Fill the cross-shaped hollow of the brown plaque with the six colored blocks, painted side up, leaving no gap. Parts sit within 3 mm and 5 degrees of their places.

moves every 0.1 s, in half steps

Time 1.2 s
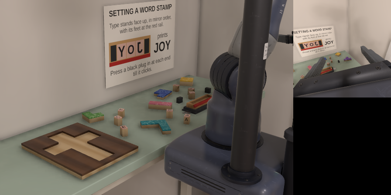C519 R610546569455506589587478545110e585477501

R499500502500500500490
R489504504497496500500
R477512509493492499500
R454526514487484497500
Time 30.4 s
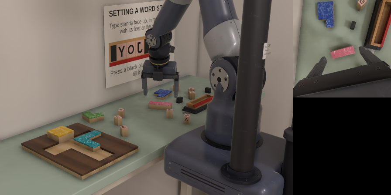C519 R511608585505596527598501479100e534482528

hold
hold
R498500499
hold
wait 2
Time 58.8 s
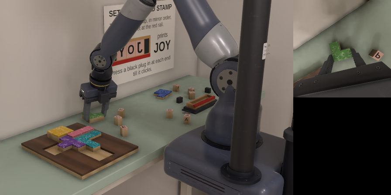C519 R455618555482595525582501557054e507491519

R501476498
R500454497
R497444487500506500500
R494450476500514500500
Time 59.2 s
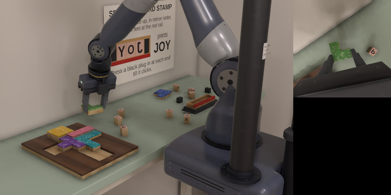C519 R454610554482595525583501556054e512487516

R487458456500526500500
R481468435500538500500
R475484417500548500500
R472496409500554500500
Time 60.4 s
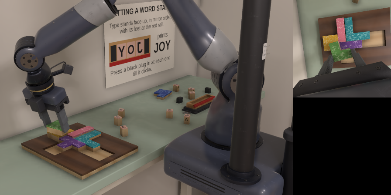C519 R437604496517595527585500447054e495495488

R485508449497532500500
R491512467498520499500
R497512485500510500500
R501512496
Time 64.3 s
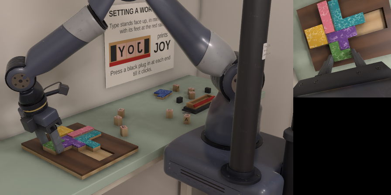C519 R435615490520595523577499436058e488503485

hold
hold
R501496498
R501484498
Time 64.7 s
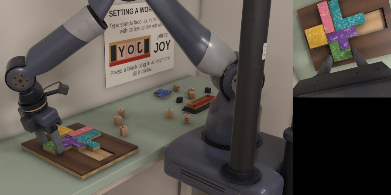C519 R435615490520595523577499436060e488503485

R503468503499500502500
R508460512499500504500
R515462523499498507511
R527470540497496513500
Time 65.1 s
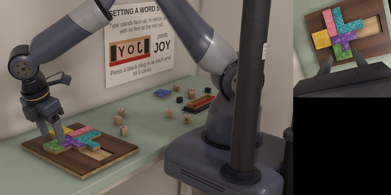C519 R436608492517596523577501437060e493498486

R538478557496496517500
R547486572495496522500
R550494580495494522500
R554498586496494520500
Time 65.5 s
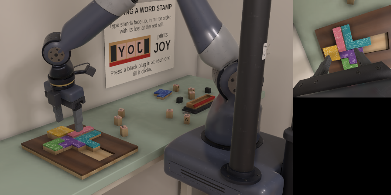C519 R445604507502598520579511439071e505487494

R552498587496494520500
R554498586498494519500
R554498586500494516500
R555500587500496513500
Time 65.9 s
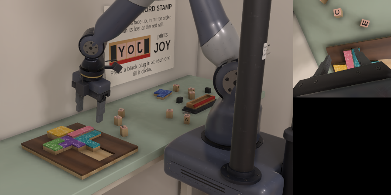C519 R455604524489598517579520442071e517481503

R554500586498496512500
R552498587500496510500
R554498589502496507500
R554498586502496504500
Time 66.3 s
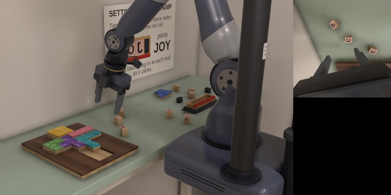C519 R468604546479596516579527445071e524480511

R554498586503496503500
R552500587503496500500
R554500589501496498500
R552500587503496497500
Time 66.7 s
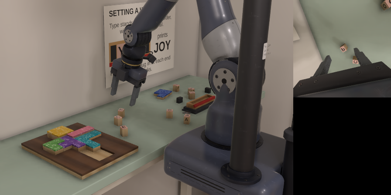C519 R479604565478596517580528447071e529480519

R554500586505496494500
R552500585505498491500
R552498587503498490500
R554500586503498487500
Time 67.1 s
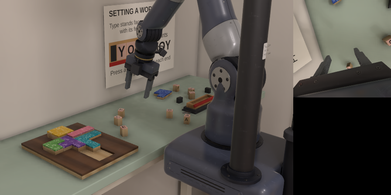C519 R490604584482597519583525450071e532483528

R552500585506498484500
R552500585507498482500
R552502587505500481500
R554506589507500479500
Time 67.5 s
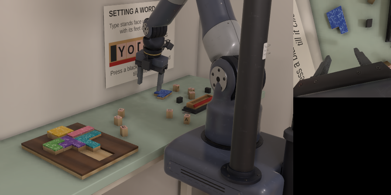C519 R502605602494597522586516452071e533487537

R550510583506498477500
R544510575506500477500
R539510566507500479500
R529506547506500484500
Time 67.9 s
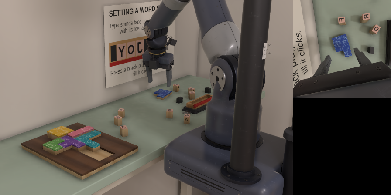C519 R511607619509596525588504453071e533494547

R518504528503500490500
R508502512
R503500503501500498500
hold
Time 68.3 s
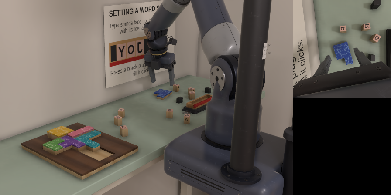C519 R514608623514595526588500453071e532496549

hold
R501498498
hold
R500498497
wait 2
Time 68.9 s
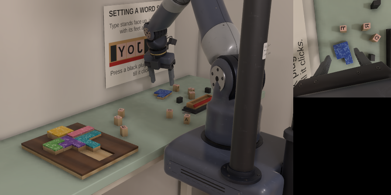C519 R513608623514595527588500453071e532496549

hold
R500512500
R502526501502498501500
R502536501
R502536501
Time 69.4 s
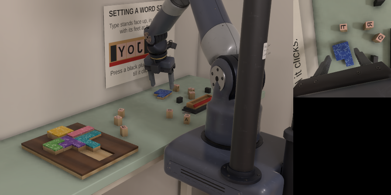C519 R514613623513595527589501454071e531498551

R500528500501500498500
R501520498
R500512497
hold
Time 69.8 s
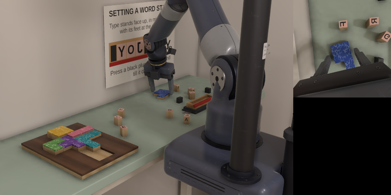C519 R513618623514595528589501454071e530501553

R501500498
R501498498500500500476
hold
hold
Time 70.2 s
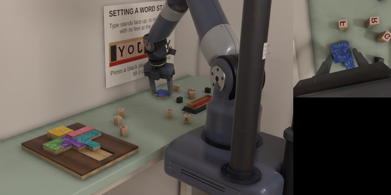C519 R513618623514595528589500454059e530501553

hold
hold
hold
hold
R501500498500500500504
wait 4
R501478498
R501454498
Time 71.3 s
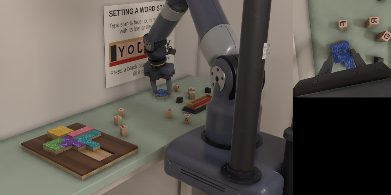C519 R513617623514595527589500454054e530500553

R499444489500504500500
R493448474500510500500
R484456453500516500500
R477466437500524500500
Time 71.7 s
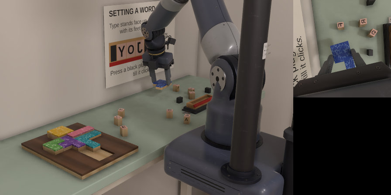C519 R512606618516595527585501448054e531493545

R474484419500530500500
R470494408500534500500
R467498402499536502500
R467500402499538502500
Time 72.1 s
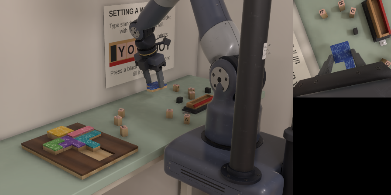C519 R505604599521595522570501429054e527488536

R468500401500538500500
R468500401498536499500
R468500404497536500500
R468500404499538502500
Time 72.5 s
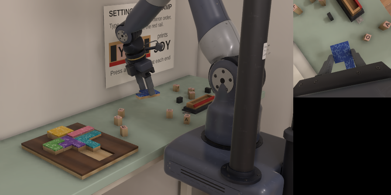C519 R498604578527595515548500412054e523486527

R467500402499538502500
R468500401499536502500
R467498402499536502500
R467498402497538500500
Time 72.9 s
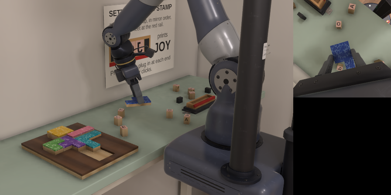C519 R492604559530595508525501403054e519484519

R467500405497538500500
R468500404499536502500
R467500402499536502500
R467500402499536502500
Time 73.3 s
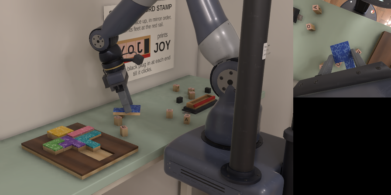C519 R484604536531595499495500400054e516484512

R467500402497538500500
R467498405497538500500
R465498404499538502500
R467500405499536502500
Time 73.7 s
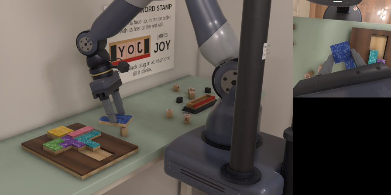C519 R476604514530595490467500406054e513484505

R467500405499536502500
R467500405499536502500
R469500412499534502500
R475504430499528502500
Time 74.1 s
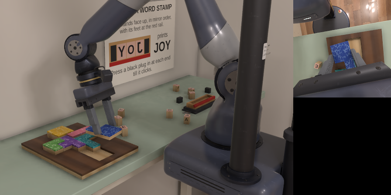C519 R470604494526595483444501417054e511484498

R481510448497520500500
R488516467497512500500
R494516485499506502500
R500514497
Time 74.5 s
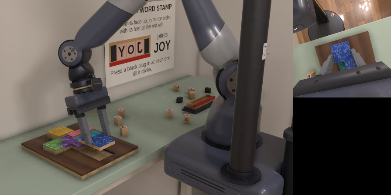C519 R467606486524595480436500423054e507486496

R502510501
hold
R502500501
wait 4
R503498503
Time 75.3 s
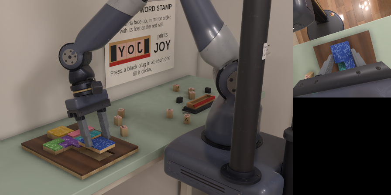C519 R466608486524595480436500424054e506487496

hold
hold
R502500501
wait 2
R500500500
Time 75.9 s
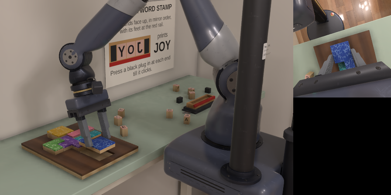C519 R467608486524595480436500424054e506487496

R498504499497502500500
R500506500
R502508501
R503510500
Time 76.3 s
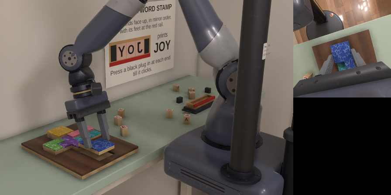C519 R466610486524595478435499424054e505488496

R502510501
R500510503
R499510504
R500510503
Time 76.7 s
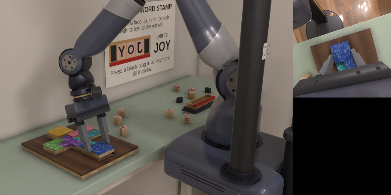C519 R466612487524595478435499424054e503489496

R502508501
R502508501
R503506500
R503504500
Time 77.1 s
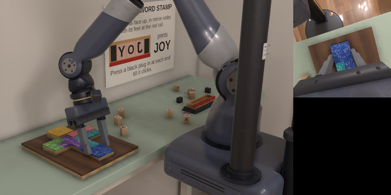C519 R466614487524595478435499424054e502490497

R503506500
R502506501
R502498501
hold
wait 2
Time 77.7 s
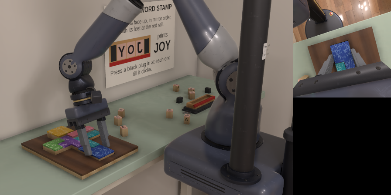C519 R466615487524595478435499424054e502490497

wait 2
R502500501500500500510
R502500501500500500506
hold
R503498500
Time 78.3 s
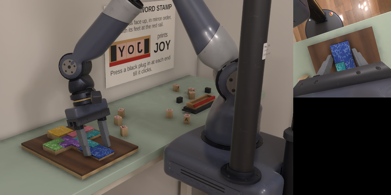C519 R466615487524595478435499424060e502490497

R503496500
R503480500
R502462501
R502440501502500504500
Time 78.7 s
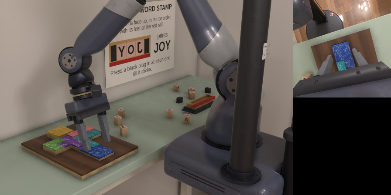C519 R466611487524595479435499424060e504488496

R502426501504500508540
R503418500504500517540
R503416500508502525540
R503420500511502530537
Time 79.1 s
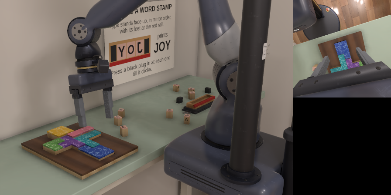C519 R466592487509598484435493424087e522479494

R502434501511502530500
R502448501510502529500
R502460501508502528500
R502472501506500521500
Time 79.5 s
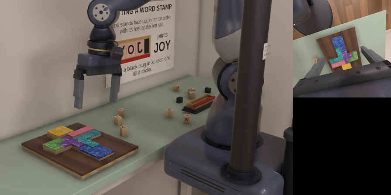C519 R466581487488599491436485425110e540473492

R502484501504500511500
R502492501
hold
hold
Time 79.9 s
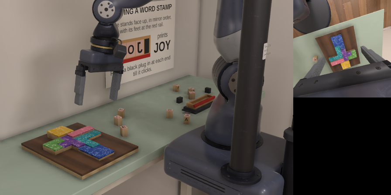C519 R466580487485599492437484424110e544473492

hold
hold
hold
hold
